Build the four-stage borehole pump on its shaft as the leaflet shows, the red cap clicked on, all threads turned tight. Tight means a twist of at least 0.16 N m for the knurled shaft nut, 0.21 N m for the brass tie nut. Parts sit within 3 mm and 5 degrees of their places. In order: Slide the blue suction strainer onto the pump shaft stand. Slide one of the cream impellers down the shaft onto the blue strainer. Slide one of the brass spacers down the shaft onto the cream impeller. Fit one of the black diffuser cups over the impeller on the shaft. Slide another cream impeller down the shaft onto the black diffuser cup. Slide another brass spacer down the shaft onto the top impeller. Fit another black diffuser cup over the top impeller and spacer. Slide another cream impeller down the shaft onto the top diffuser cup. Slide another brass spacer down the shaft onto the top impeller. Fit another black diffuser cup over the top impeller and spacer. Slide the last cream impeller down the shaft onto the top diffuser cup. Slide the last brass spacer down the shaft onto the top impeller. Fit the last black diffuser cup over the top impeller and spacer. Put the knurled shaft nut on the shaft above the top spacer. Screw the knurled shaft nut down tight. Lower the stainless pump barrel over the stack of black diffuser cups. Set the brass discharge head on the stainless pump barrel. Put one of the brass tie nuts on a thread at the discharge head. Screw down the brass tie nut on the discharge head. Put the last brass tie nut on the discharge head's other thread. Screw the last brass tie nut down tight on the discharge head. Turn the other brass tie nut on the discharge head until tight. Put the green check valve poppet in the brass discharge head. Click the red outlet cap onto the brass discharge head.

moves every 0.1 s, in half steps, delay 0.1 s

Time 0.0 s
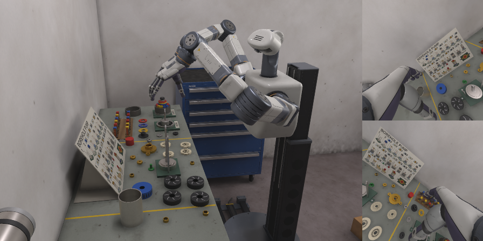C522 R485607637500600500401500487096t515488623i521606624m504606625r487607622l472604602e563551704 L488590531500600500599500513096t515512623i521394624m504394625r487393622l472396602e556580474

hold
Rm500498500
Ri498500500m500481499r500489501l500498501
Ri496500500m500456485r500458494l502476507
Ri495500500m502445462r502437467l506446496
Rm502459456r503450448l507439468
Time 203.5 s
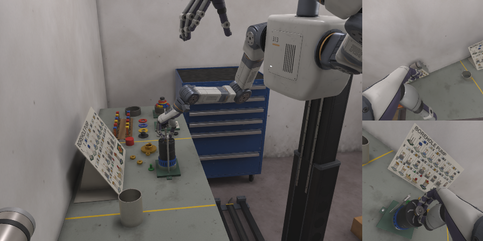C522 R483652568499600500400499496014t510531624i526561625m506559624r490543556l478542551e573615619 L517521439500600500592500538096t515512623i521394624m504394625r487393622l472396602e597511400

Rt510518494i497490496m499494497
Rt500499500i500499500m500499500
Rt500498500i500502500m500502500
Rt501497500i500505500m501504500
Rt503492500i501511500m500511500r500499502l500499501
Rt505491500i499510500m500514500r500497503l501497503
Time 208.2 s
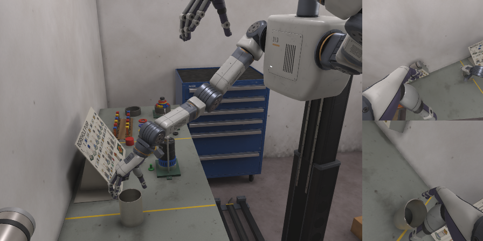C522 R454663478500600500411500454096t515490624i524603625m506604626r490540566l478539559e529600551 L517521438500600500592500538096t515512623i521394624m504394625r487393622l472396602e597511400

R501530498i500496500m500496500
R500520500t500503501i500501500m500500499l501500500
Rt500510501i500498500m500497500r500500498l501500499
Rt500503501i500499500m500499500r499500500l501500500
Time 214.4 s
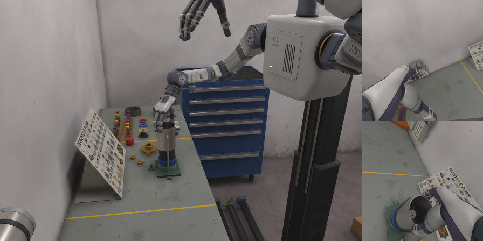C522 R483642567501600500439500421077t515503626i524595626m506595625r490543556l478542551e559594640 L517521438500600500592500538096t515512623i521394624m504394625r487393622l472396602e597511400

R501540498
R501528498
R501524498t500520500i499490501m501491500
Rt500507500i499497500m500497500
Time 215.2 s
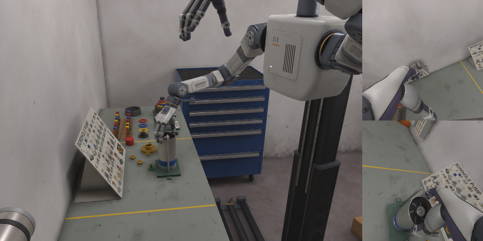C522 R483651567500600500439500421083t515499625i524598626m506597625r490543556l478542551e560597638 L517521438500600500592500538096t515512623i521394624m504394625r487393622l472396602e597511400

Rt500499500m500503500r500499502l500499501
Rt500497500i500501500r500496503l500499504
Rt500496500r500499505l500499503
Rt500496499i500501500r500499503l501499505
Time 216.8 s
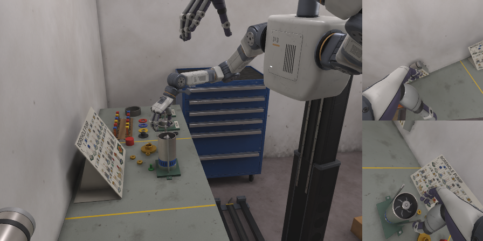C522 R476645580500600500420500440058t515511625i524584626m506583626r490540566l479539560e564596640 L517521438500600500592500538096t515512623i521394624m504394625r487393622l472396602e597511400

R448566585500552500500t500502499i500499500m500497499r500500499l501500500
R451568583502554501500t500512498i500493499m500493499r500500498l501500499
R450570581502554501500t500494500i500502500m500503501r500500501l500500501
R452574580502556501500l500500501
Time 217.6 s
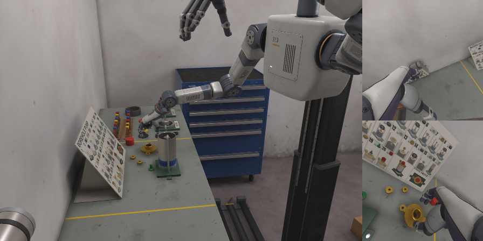C522 R457674611500600499401500510054t515513624i524581625m506582625r490540566l479539560e561611621 L517521438500600500592500538096t515512623i521394624m504394625r487393622l472396602e597511400

R493540508502522501500
hold
hold
hold
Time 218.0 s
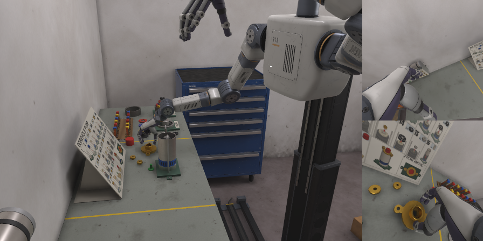C522 R456681613500600500403500524054t515512624i524581625m506582625r490540566l479539560e560614616 L517521438500600500592500538096t515512623i521394624m504394625r487393622l472396602e597511400

R500500500
hold
hold
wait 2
R500512500
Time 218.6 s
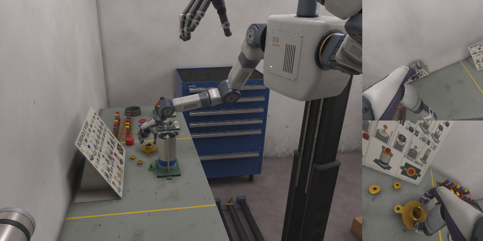C522 R456681613500600500403500523054t515512624i524581625m506582625r490540566l479539560e560614616 L517521438500600500592500538096t515512623i521394624m504394625r487393622l472396602e597511400

R500522500t500504500i500495500m500495500
R501528498t500509500i500496500m500496499r500500499l500500499
R499524497t500504500i500496500m500496500r499500500l501500500
R498516499t500510499i500495500m500495499r500500499l500500499
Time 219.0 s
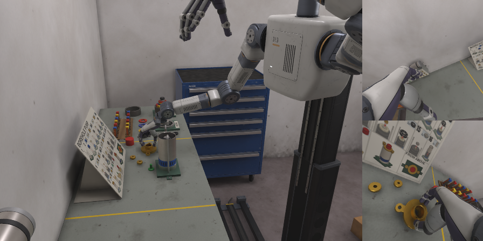C522 R456686613500600500403500523044t515518624i524577625m506578625r490540566l479539559e559614614 L517521438500600500592500538096t515512623i521394624m504394625r487393622l472396602e597511400

Rt500499500i500500501m501500500r500500501l500500501
Rt500498500i500501500m501500500
Ri500495500m500496501
Ri500494500m500496501
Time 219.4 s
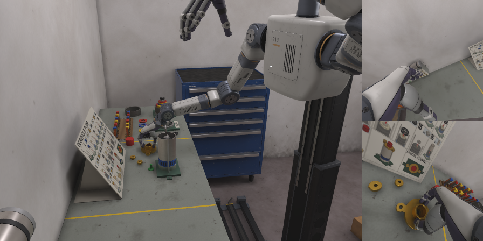C522 R456687613500600500403500523043t515518624i524575625m507576625r490540567l479539560e559614614 L517521438500600500592500538096t515512623i521394624m504394625r487393622l472396602e597511400

R500500500m500495500l500500499
Ri500495500m500495500r500500499
Ri500494500m500494500
Ri500499500m500498500
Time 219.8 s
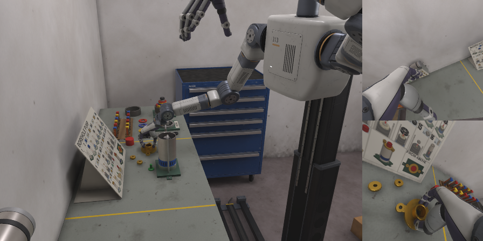C522 R456686613500600500403500523037t515517624i524570626m506570626r490540566l478539559e559614614 L517521438500600500592500538096t515512623i521394624m504394625r487393622l472396602e597511400

Rt500510499i499495498m500496498
Rt502524495i499489496m499491496r500500497l501501498
Rt503535490i498483495m499485494
Rt503534489i498483495m499485494r500500497l501501497
Rt503535489i497481495m500484494r500500497
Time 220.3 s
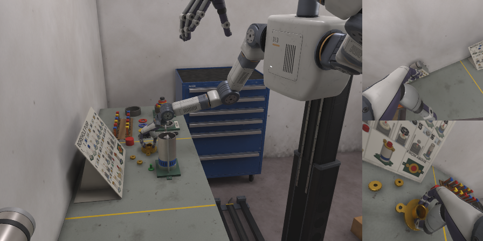C522 R456687613500600500403500523033t515520624i524568625m506568625r490540563l479540557e559614614 L517521438500600500592500538096t515512623i521394624m504394625r487393622l472396602e597511400

Rr500500497l500500498
Rr500500497l500500498
Ri498481494r500500497l500500498
hold
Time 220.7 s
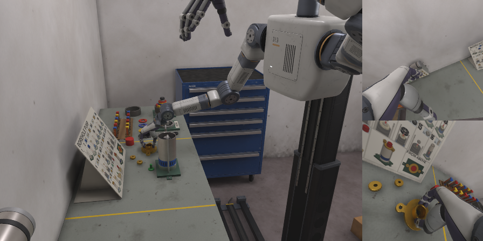C522 R456686613500600500403500523033t515520624i524568626m506568625r490540560l479540554e559614614 L517521438500600500592500538096t515512623i521394624m504394625r487393622l472396602e597511400

Rr500501498l500501498
R500492500
R500476500
R500450500r500501499l500501498
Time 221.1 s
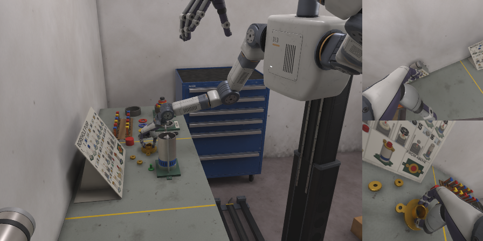C522 R456686613500600500403500523032t515520624i525568626m506568625r490541558l478541552e559614614 L517521438500600500592500538096t515512623i521394624m504394625r487393622l472396602e597511400

R497418501
R500392500
R501378498t504535488r499501499
R505380489
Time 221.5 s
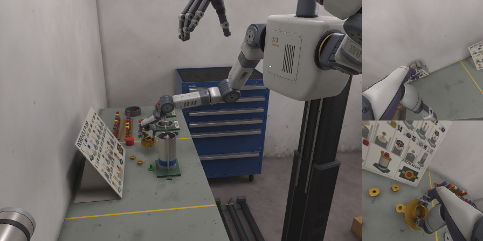C522 R456670613500600500403500523032t515520624i525568626m506568625r490542557l478542551e562612620 L517521438500600500592500538096t515512623i521394624m504394625r487393622l472396602e597511400

R514386477
R524396458500498500500
R534408443500496500500
R542418429498494499500
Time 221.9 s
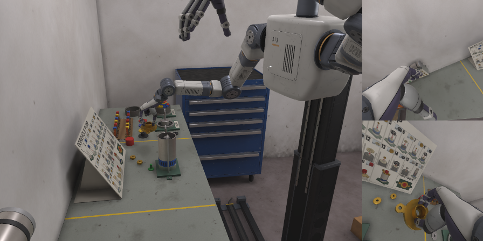C522 R459649607500600500403499523032t515520624i525568626m506568625r490542556l478542551e564610624 L517521439500600500592500538096t515512623i521394624m504394625r487393622l472396602e597511400

R546422424498494499500
R548428420500494500500
R549434417500494500500
R550446415501494498500
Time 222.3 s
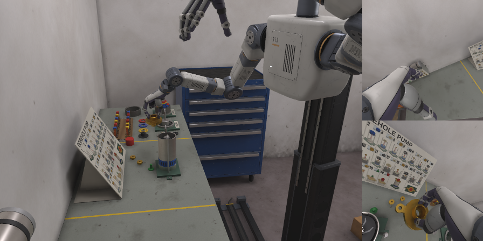C522 R468634592499600500402499519032t515520624i525568626m506568625r490542556l478542551e564612622 L517521438500600500592500538096t515512623i521394624m504394625r487393622l472396602e597511400

R555458408499494497500
R554478410498494499500
R554500412498494499500
R541518432500496500500
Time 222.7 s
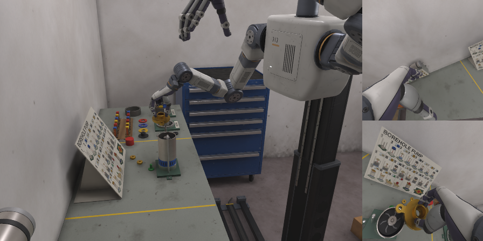C522 R479628574500600500401500515032t515520624i525568626m507568625r490542556l478542551e565615616 L517521438500600500592500538096t515512623i521394624m504394625r487393622l472396602e597511400

R523528460
R509524484500498500500
R503514497
Rt505535488r500501499
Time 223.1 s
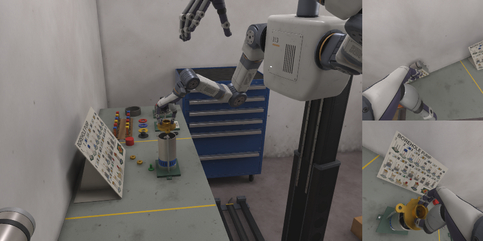C522 R483634567500600500401500513032t515521624i525568626m507568625r490542556l478542551e567617613 L517521438500600500592500538096t515512623i521394624m504394625r487393622l472396602e597511400

hold
hold
hold
hold
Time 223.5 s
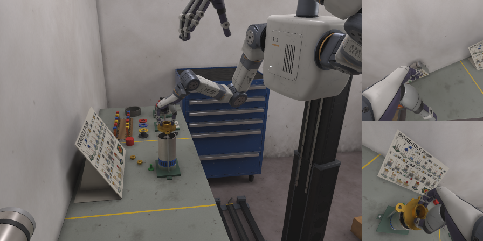C522 R484634567500600500401500513032t516520624i525568626m506568625r490543556l478542550e568617613 L517521438500600500592500538096t515512623i521394624m504394625r487393622l472396602e597511400

hold
hold
hold
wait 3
R497502501498498499500
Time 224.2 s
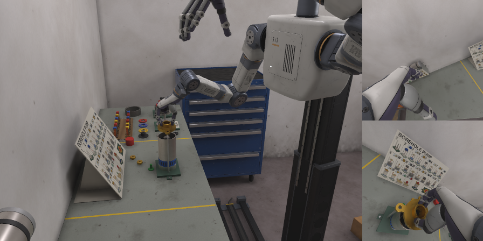C522 R484634567500600500401500513032t516520624i525568626m506568625r490543556l478542550e568617613 L517521438500600500592500538096t515512623i521394624m504394625r487393622l472396602e597511400

R497508501498496499500
R497516501
R500518500
R502520501
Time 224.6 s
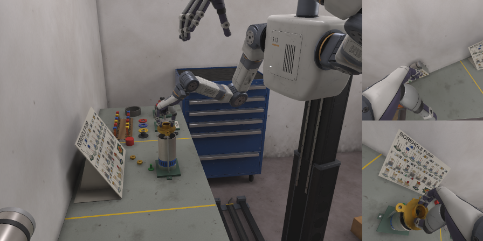C522 R483637567500600499401500511032t516520624i525568626m506568625r490543556l478542550e569617614 L517521438500600500592500538096t515512623i521394624m504394625r487393622l472396602e597511400

R503520499
R503522499
R501522498t503527492i497485495m499488496
R502514501t501509499i499495499m500496499
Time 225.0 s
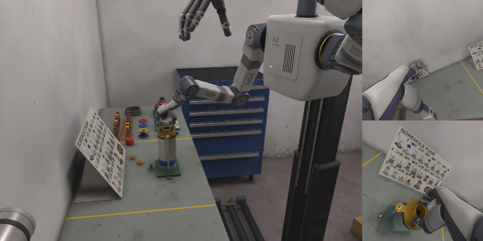C522 R483642567500600499401500511032t516520624i525568626m506568625r490543556l478542550e571618614 L517521438500600500592500538096t515512623i521394624m504394625r487393622l472396602e597511400

Rt500499500i500501500m500501500
Rt500497500i500503500m500503500
Rt500496500i500505500m500505500
Rt500493499i500512499m500511499r500498504l500498504
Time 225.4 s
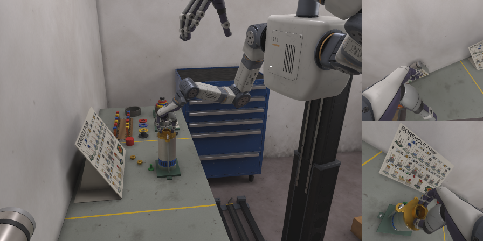C522 R483643567500600499401500511038t516517625i525570626m506570626r490543556l478542550e571618614 L517521438500600500592500538096t515512623i521394624m504394625r487393622l472396602e597511400

R500502500t499496500i500509500m500508500r500499503l500499503
Rt499499500i499505500r500498507l501498505
Rt499502500i499500500r500499504l501499502
Rl500500502
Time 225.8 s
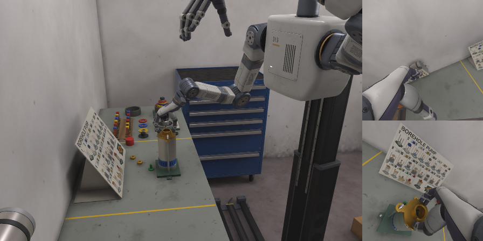C522 R483643567500600499401500511051t515513624i524580626m506579626r490541561l478540555e571618614 L517521438500600500592500538096t515512623i521394624m504394625r487393622l472396602e597511400

Rr500500502l500500502
Rr500500502
Rr500500502
Rr500500502l501500502
R500490500r500500502
R500470500
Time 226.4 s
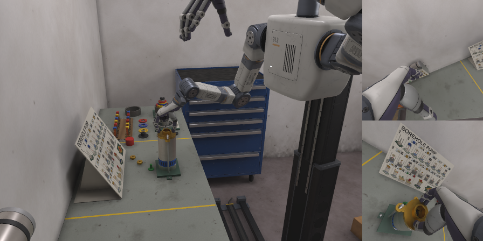C522 R483643567500600499401500511050t515514624i524579625m506579626r490540565l479540559e571618614 L517521438500600500592500538096t515512623i521394624m504394625r487393622l472396602e597511400

R500454500e480492507
R500448500l500499501
R500458500
R500478500
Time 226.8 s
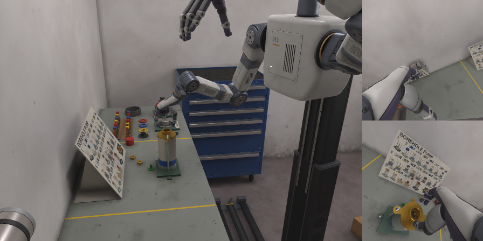C522 R483634567500600499401500511050t515514624i524579625m506579626r490540566l479539560e567616614 L517521438500600500592500538096t515512623i521394624m504394625r487393622l472396602e597511400

hold
hold
B500499501
B498493505
B495481514
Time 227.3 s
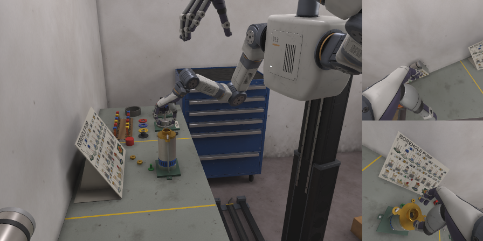C522 R483633567500600499401500511050t515514624i524579625m506579626r490540566l478539560e566616615 L518521438500600500592500539096t515512623i521394624m504394625r487393622l472396602e598511401

B492467525
B488454534
B483445540
B480441544
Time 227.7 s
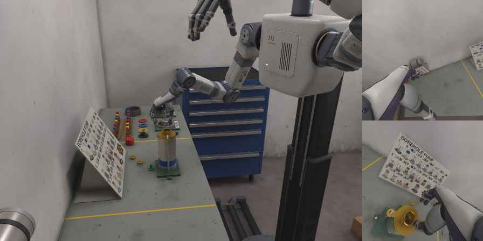C522 R478633572500600500400500502050t515514624i524579625m506579626r490540566l478539560e557616627 L524521447500600501588500547096t515512623i521394624m504394625r487393622l472396602e607511417

B478440546
B478444544
B478451540
B480460533
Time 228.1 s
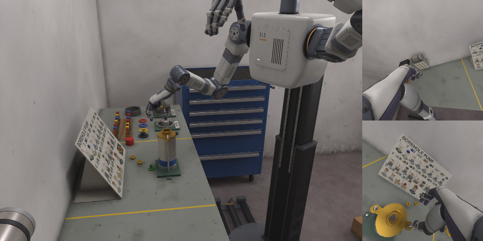C522 R473633580500600499401500489050t515514624i524579625m506579626r490540566l478539560e544616644 L535521462500600500582500558096t515512623i521394624m504394625r487393622l472396602e621511442

B486472523
B492485513
hold
hold
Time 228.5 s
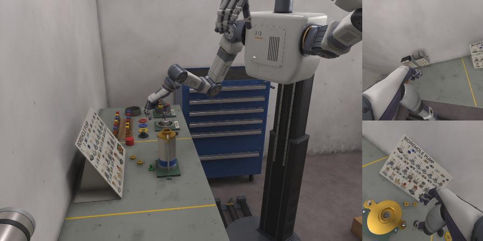C522 R472633583500600499401500484050t515514624i524579625m506579626r490540566l478539560e540616649 L539520468500600500579500561096t515512623i521394624m504394625r487393622l472396602e626511451

hold
hold
hold
hold
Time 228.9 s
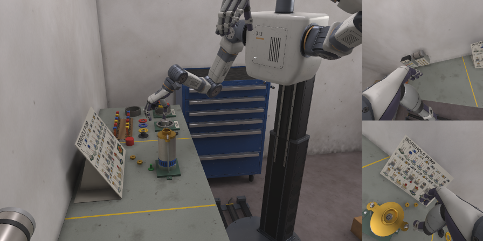C522 R472633581500600499401500485050t515514624i524579625m506579626r490540566l478539560e540616649 L539521466500600500579500561096t515512623i521394624m504394625r487393622l472396602e626511450

R490520503500488500500t500505500i500495500m500495500 B500500500
R480546496500472500500
R466576493500454500500t500505500i500495500m500495500
R457592493500444500500t500504500m500498499
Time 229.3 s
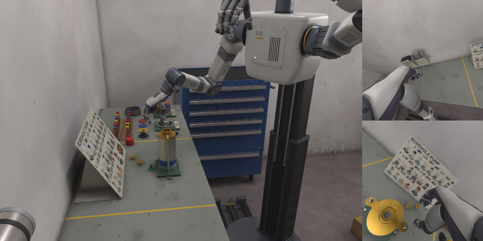C522 R468641581501600500405501468040t515519624i524574625m506574626r490540566l478539560e540614653 L539521466500600500579500561096t515512623i521394624m504394625r487393622l472396602e626511450

R453606498500436500500t501511498i499495499m500495498r500500498l501501498
R451610497497432501500t500502500i500498500m500498500r500500499l501500500
R452610495497432501500t500498501i500501500m500501501r500500501
R450608495497434501500t499495501r500500501l500500501
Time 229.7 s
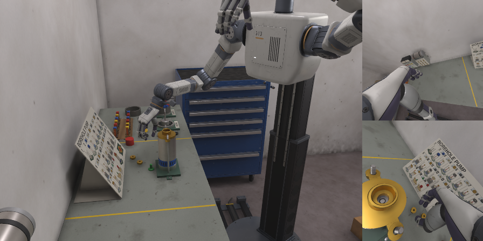C522 R459663580501600500429501429033t515523624i523572625m506572625r490540565l479539559e530607658 L539521467500600500579500561096t515512623i521394624m504394625r487393622l472396602e626511450

R452600495497438501500
R454592496499444502500
R464574498498454504500
R473554498499466502500
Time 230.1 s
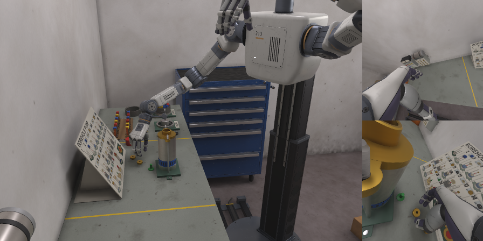C522 R450682579501600500461500408038t515521624i523573625m506573625r490540566l479539560e518605648 L539521466500600500579500561096t515512623i521394624m504394625r487393622l472396602e626511450

R486530498499480502500
hold
hold
hold
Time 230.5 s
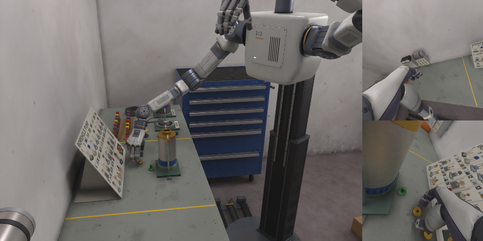C522 R448685579500600500470500405038t515521624i523573625m506573625r490540566l479539560e516605643 L539521466500600500579500561096t515512623i521394624m504394625r487393622l472396602e626511450

hold
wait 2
R500512500
R501522498t500501500m500499500
R501526498t500505499i500498500m500497499r500500499l500500499
